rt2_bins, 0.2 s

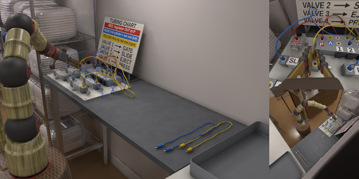R 526 546 96, 81 18 -56, 22 -98 0, 12. Camera -170 -1027 635, 54 75 -39, 81 -59 0

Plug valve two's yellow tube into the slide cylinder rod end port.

0 129 128 125 128 128 128 242
